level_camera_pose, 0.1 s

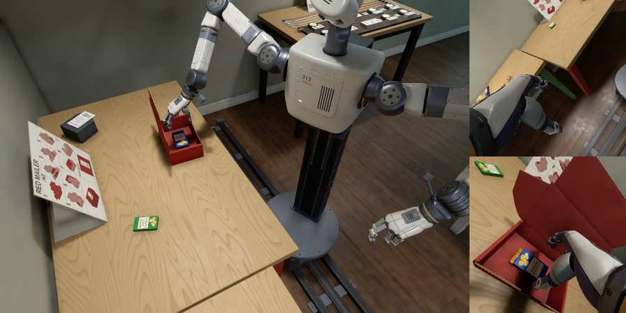R -265 910 1123, -3 100 2, -89 -1 -46, 86, tips 15 -4 125, 24 97 125, 6 97 126, -10 41 62, -22 40 56. L 454 842 498, -1 100 -1, 100 1 5, 85, tips 15 4 124, 24 -97 125, 7 -97 125, -10 -41 66, -22 -39 59. Base. Camera 1041, -1 71 71, 100 1 0
R434728531497600502411499454086t500500500i500500500m500500500r500500500l500500500 L613711374499600499600501505085t500500500i500500500m500500500r500500500l500500500 B500500500

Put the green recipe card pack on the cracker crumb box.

R443719524489599505425495434086t500501500r500500502l501499503 L613711374499600500600501505085i500501501
